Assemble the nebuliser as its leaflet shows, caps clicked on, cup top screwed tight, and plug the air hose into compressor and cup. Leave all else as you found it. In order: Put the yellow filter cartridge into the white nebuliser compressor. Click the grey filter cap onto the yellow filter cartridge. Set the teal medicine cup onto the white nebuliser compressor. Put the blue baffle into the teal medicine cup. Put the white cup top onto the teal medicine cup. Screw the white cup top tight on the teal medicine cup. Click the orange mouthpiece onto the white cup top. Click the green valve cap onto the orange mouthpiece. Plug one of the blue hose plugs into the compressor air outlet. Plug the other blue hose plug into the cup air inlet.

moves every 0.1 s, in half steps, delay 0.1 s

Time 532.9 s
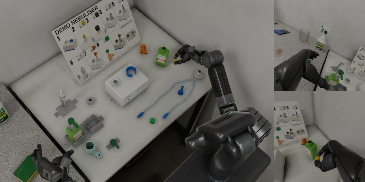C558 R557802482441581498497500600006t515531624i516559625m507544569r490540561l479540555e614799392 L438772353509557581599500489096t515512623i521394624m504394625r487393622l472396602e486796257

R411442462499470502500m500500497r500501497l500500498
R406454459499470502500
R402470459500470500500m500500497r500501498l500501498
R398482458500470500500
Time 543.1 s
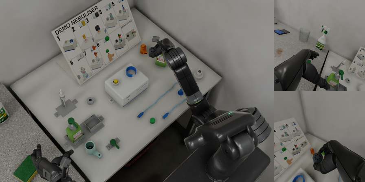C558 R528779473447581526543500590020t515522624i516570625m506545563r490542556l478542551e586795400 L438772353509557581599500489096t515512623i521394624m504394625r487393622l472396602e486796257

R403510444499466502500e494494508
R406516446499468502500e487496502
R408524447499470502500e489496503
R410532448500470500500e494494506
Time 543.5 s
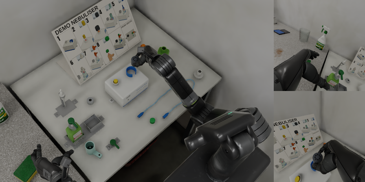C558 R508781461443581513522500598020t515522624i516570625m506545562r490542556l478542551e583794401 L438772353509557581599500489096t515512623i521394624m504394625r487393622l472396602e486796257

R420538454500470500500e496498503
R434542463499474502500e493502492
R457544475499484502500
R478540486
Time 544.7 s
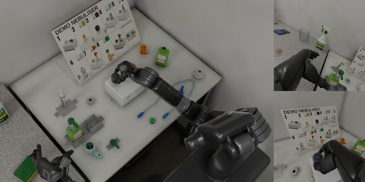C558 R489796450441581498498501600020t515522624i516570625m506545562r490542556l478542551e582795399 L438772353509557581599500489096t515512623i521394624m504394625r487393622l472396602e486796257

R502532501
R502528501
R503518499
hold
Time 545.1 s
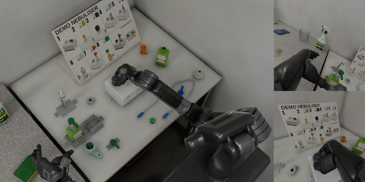C558 R489802450441581498498501600020t515522624i516570625m506545562r490542556l478542551e584796397 L438772353509557581599500489096t515512623i521394624m504394625r487393622l472396602e486796257

hold
R502506501t503525493i503476493m500500501r500501500l500500501
R502514501t504539485i505463484r500501501
R502518501t505545480i506458479r500501500
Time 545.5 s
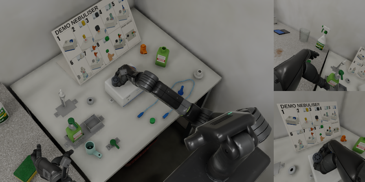C558 R489803450441581499498500600020t516522624i516569625m506545563r490543556l478542551e584797397 L438772353509557581599500489096t515512623i521394624m504394625r487393622l472396602e486796257

R502522501t504546479i506457478l501500500
R502522501
Rt504545479
R501520503m500500499
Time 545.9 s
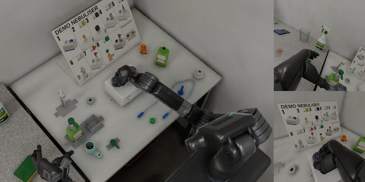C558 R489803449440580499498500600019t517524624i516570625m506545563r490543556l478542551e585797396 L438772352509557582599500489096t515512623i521394624m504394625r487393622l472396602e486796257

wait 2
R502508501t501524493i502475492
R503498499t499500500i500499500m500500501
R503496499t500499500i500501500
R504498497t500499500i501501500
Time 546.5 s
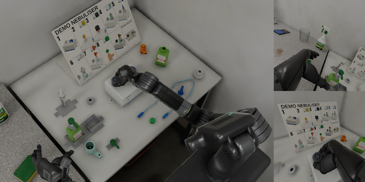C558 R489803449441581499498500600020t517523624i515571625m506545563r490543556l478542551e585797396 L438772353509557581599500489096t515512623i521394624m504394625r487393622l472396602e486796257

Rt500499500i500501500
R505494498t500498500i500502500
R512476499t499492500i500508500m500499504r500498503l500498502
R520454497t499496500i500506500m500499505l500498503e509494518
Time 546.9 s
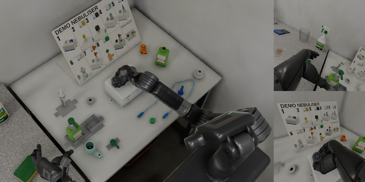C558 R490803449441581498498501600024t517521624i516574626m506545563r490543556l478542551e585797396 L438772353509557581599500489096t515512623i521394624m504394625r487393622l472396602e486796257

R519442481501494503500t498493500i499509500m500500506r500497504l501497504e509494516
R510446460500486504500t499493500i499507500m500500506r500499505l501499505
R490462429498478508500i499504500m500499505
R473480406497472510500m500499504r500500504
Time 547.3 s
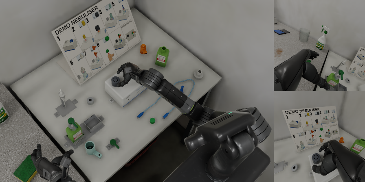C558 R492793445440580496494500600036t516513624i515584626m506544570r490540561l479539556e586796398 L438772353509557581599500489096t515512623i521394624m504394625r487393622l472396602e486796257

R464494393496470512500i500499500l500500502e507514474
R462496392495468513500r500500502e516506495
R463498395495468513500t499500500e516504499
R465504395495468513500r500500501l500500501e507506488
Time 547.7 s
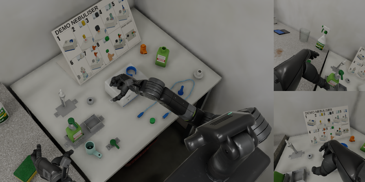C558 R486790424436575482474501597040t516509624i515584626m506543574r490540565l479539559e588799395 L438772353509557581599500489096t515512623i521394624m504394625r487393622l472396602e486796257

R464512393493466512500
R463520395493466512500e507506488
R465534400493468512500e513502500
R468548406493468510500e515502497
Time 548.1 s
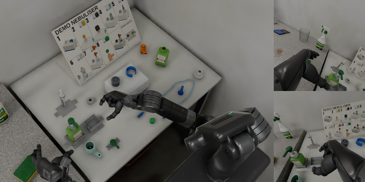C558 R478792402437569465453502588040t515509624i515584626m506543574r490540566l478539560e589800392 L438772353509557581599500489096t515512623i521394624m504394625r487393622l472396602e486796257

R470556416493470510500e509506487
R471554430493474510500
R476548451494484506500
R481538467e495502493
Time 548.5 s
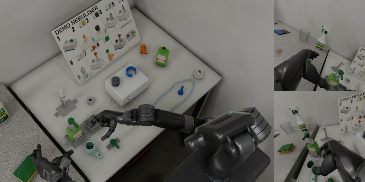C558 R472802384441563449436502577040t515509624i515584626m506543574r490540566l478539560e591801390 L438772353509557581599500489096t515512623i521394624m504394625r487393622l472396602e486796257

R491522484
R497508496
hold
hold
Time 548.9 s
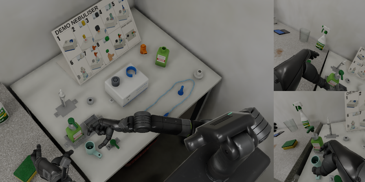C558 R470808379442562447434502575040t515509624i515584626m506543574r490540566l478539560e590801389 L438772353509557581599500489096t515512623i521394624m504394625r487393622l472396602e486796257

hold
R501498503
R500498504
hold
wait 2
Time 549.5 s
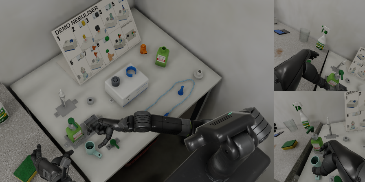C558 R469808380442562447434502575040t515509624i515584626m506543574r490540566l478539560e590801389 L438772353509557581599500489096t515512623i521394624m504394625r487393622l472396602e486796257

R497516496502500501500t500502500i500498500
R490530493504500502500
R488538489t501509500i501492500m500500499r500500499l500500499
R486530488501500503500t500504500i500497500m500500501r500500501l501500500
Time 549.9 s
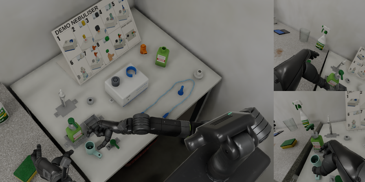C558 R468812379441562448434500575037t515511624i515583626m506543574r490540566l478539560e590802388 L438772353509557581599500489096t515512623i521394624m504394625r487393622l472396602e486796257

R486528488t500504500i500495500m500500501r500500501
R488524489t500503500i500495500m500500501r500500501
R494514494i500495500
Rt500504500i500494500
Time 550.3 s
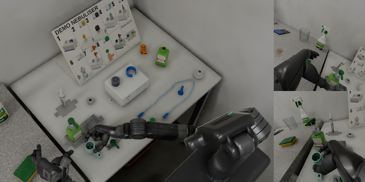C558 R465817376441562448434500575028t515517624i516576626m506543575r490540566l479539560e588803385 L438772353509557581599500489096t515512623i521394624m504394625r487393622l472396602e486796257

Rt500504500i500494500
Rt500504500i500494500
Rt500501500i500498500
R502494501t500509499i500491498m500500498r500500498l500500499
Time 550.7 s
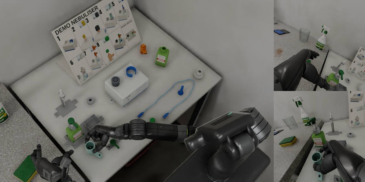C558 R465817376441562448434500575023t515519625i515571626m506543575r490540566l479539560e588803384 L438772353509557581599500489096t515512623i521394624m504394625r487393622l472396602e486796257

R504474505t501517496i502484495m500500497r500500497l500500497
R507450513t502521495i503480494m500500497r500500497
R516428533500504500500i502481494m500500497r500500497l501500497e502486539
R527420555500506500500t502521495i502479494m500500497r500500497l501500497e509478559
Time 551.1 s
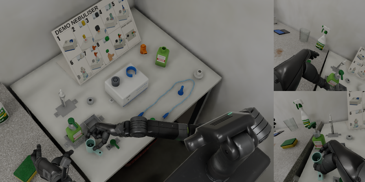C558 R466811377441562448434500575021t515521624i516570625m506543572r490540563l479539557e588802385 L438772353509557582599500489096t515512623i521394624m504394625r487393622l472396602e486796257

R535414571500508500500m500500497r500500497e516474565
R539416577500508500500m500500497r500500497l500500498
R541420581500506500500m500500497r500500497l500500498
R544428584500508500500
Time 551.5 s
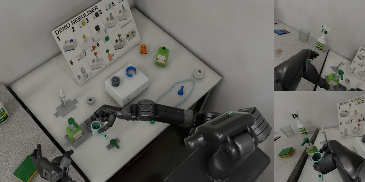C558 R472795392438562452438500579021t515521624i515569625m506543568r491540560l479539554e590798397 L438772353509557581599500489096t515512623i521394624m504394625r487393622l472396602e486796257

R546440592500508500500m500500497r500501498l500501498
R549454596500508500500
R551468604500508500500
R551480604500508500500m500501498r499501499l500501499
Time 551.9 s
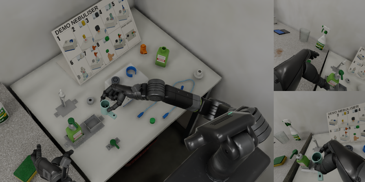C558 R481784410435562455443500582021t515521624i515569625m506543565r491541558l479540552e596792407 L438772353509557581599500489096t515512623i521394624m504394625r487393622l472396602e486796257

R554490608500508500500
R555496606500508500500e557466534
R553500605500508500500i503480494m500501499r500501499l500501500e555466529
R553500605500508500500e548466525
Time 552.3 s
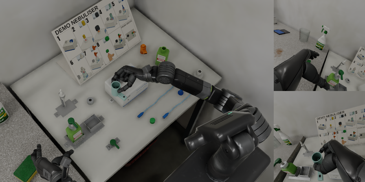C558 R492782432433562459447500585021t515521624i515569625m506544563r490541557l478541551e607785415 L438772353509557581599500489096t515512623i521394624m504394625r487393622l472396602e486796257

R553502605500508500500e543468521
R553504605500510500500
R550508599500510500500
R544512589502508501500
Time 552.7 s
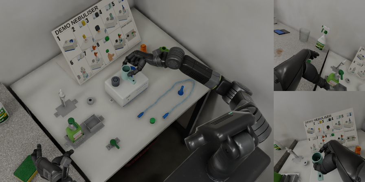C558 R502783454431562463453500588021t515521624i516570625m506545562r490542556l478542551e615779420 L438772353509557581599500489096t515512623i521394624m504394625r487393622l472396602e486796257

R529524561
R516532533500502500500
R506526510
hold
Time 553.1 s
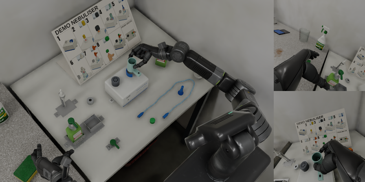C558 R507788465430562465455500589021t515521624i516570625m506545562r490542556l478542551e618777421 L438772353509557581599500489096t515512623i521394624m504394625r487393622l472396602e486796257

hold
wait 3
R499498497
hold
R499498497
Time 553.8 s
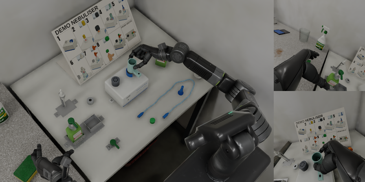C558 R507789465430562465455500589021t515521624i516570625m506545562r490542556l478542551e618777420 L438772353509557581599500489096t515512623i521394624m504394625r487393622l472396602e486796257

R499498497
hold
hold
R500500500501502498500
R499502502499506497500
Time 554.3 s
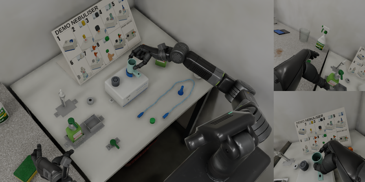C558 R507789464430562465455500589021t515521624i516570625m506545562r490542556l478542551e618777420 L438772353509557581599500489096t515512623i521394624m504394625r487393622l472396602e486796257

R499502502499506497500
R499504502499506497500
R500512500
R499524497
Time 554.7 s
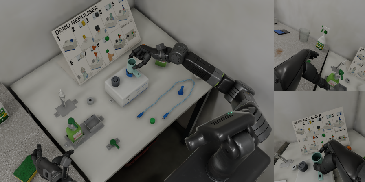C558 R507790465429563468459501591021t515521624i516570625m506545562r490542556l478542551e618778420 L438772353509557581599500489096t515512623i521394624m504394625r487393622l472396602e486796257

R501530498t503521495r500501499
R500526500
R500516500
hold
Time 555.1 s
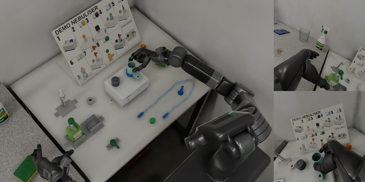C558 R507795465430563467459501591021t515521624i516570625m506545562r490543556l478542551e617779419 L438772353509557581599500489096t515512623i521394624m504394625r487393622l472396602e486796257

hold
hold
R500504500t504532489i504469488m500500501r500500501
R500510500t506545480i507458479
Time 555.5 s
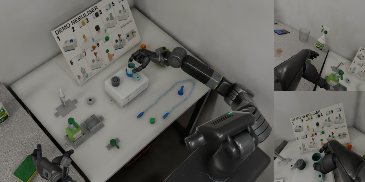C558 R507796465429563468459501591021t515521624i516570625m506545562r490543556l478542551e617780418 L438772353509557581599500489096t515512623i521394624m504394625r487393622l472396602e486796257

R501516498t506545480i506457478
R501520498i505456477r499500500
R500526500499500497500
R500530500i507455477
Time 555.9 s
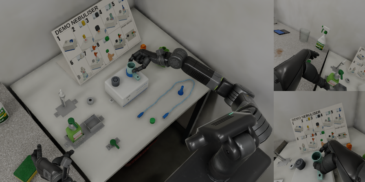C558 R507797465429562468459500591019t518524624i516571625m506545563r490543557l478542551e617780418 L438772353509557582599500489096t515512623i521394624m504394625r487393622l472396602e486796257

R500530500
hold
hold
hold
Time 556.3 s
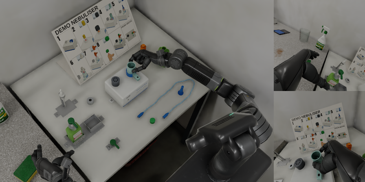C558 R507797465428562468459499591019t520524624i516571625m506545563r489543556l478542551e618780418 L438772352509557582599500489096t515512623i521394624m504394625r487393622l472396602e486796257

R498510499t500524493i503475492
R501498498t500501500i500500501
R501498498t500499500i500501500
R499498497i499502500
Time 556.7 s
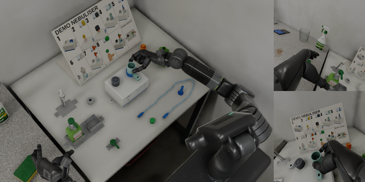C558 R507797465429563468459501591022t520522624i516572626m506545563r489543556l478542551e618780418 L438772353509557581599500489096t515512623i521394624m504394625r487393622l472396602e486796257

Rt501499499i500502499
R503494499t500499500i500502500
R513476505t498490500i500509500m500499504r500500502l501498502
R528458510500502500500t495501500i499499500m500498511r501498510l501497508
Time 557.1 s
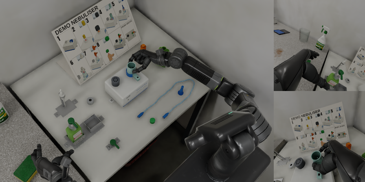C558 R508797465430563467459501591025t520520624i516575625m506545563r489543557l478542551e618780418 L438772353509557581599500489096t515512623i521394624m504394625r487393622l472396602e486796257

R550452508500506500500t495504500i499496500
R572464497500514500500t497506500i499495500
R592488481500524500500t499504500i500495500
R605510465499532502500t500508499i501491499r500500499
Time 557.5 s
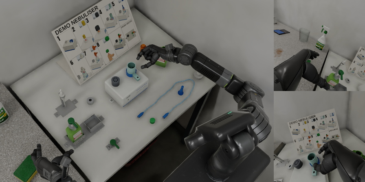C558 R519789466428563473466501594022t515521624i515574625m506543574r490541566l479539559e627776418 L438772353509557581599500489096t515512623i521394624m504394625r487393622l472396602e486796257

R611522457499536502500t502525493i503474492m500500498r500500497l500501498
R612522455499538502500t500501500i500497500m500501500r499500500l500500501
R611524457499538502500t499493502i499508502r500500501l500500501
R610524459502538501500
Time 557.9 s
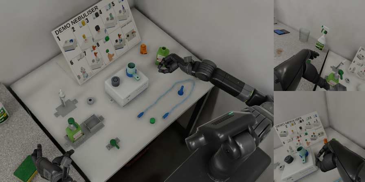C558 R541793459422562491490501599003t516533622i516560623m506544573r490540565l479539559e646777403 L438772353509557581599500489096t515512623i521394624m504394625r487393622l472396602e486796257

R612526460502538501500m500500501
R611526461500538500500t500498500
R608528462500538500500
R596530465500536500500
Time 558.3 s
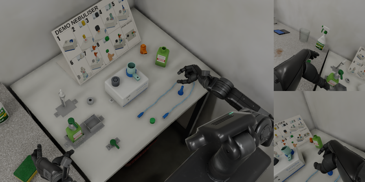C558 R563797452422562512516500599018t515524624i515570625m506544574r490541566l479539560e656782376 L438772353509557581599500489096t515512623i521394624m504394625r487393622l472396602e486796257

R560536475500526500500
R525538491500516500500
R502528501
hold
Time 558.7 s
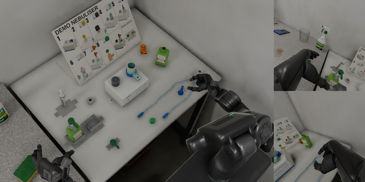C558 R575804448425561525532500595018t515524624i515570625m506544574r490541566l479539560e655786355 L438772353509557582599500489096t515512623i521394624m504394625r487393622l472396602e486796257

hold
hold
hold
hold
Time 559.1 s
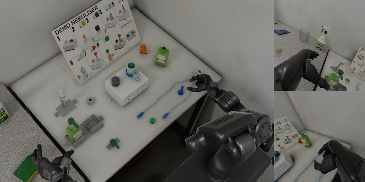C558 R574805448425561525532500595018t515524624i515570625m506544574r490541566l479539560e654787354 L438772353509557581599500489096t515512623i521394624m504394625r487393622l472396602e486796257

hold
R497500505
hold
R498500504
hold
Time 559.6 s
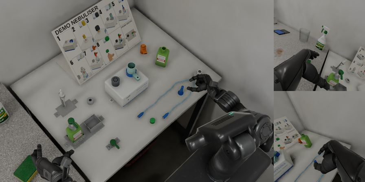C558 R574805449425561525532500595018t515524624i515570625m506544574r490541566l479539560e654787355 L438772353509557581599500489096t515512623i521394624m504394625r487393622l472396602e486796257

hold
R491516504499500502500t500501500i499498500
R482532509500500504500t500505499i500495499m500500499r500500499l500500499e486512501
R477540510t500502500i500498500m500499500r499500500l501500500
R477536510501500503500i500498500l501500500
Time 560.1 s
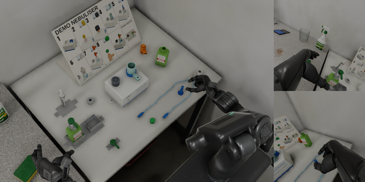C558 R573808449424560525532501595016t515525624i515568625m506544574r490541566l479539560e652788355 L438772353509557582599500489096t515512623i521394624m504394625r487393622l472396602e486796257

R477532508t501504499i501495499m500500499r500500499l500500499
R480526508t500503500i500496500m500501500r500500501l499500500
R488516505i500496500l500500501
Rt500502501m500500501r500500501l500500501
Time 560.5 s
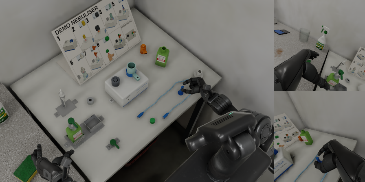C558 R568814451423559525532501595010t515529623i516564625m506543573r490540565l478539559e647792355 L438772353509557581599500489096t515512623i521394624m504394625r487393622l472396602e486796257

Ri500496500
Rt500503500i500496500
Rt500504500i500496500
R497494501t500504500i501496500
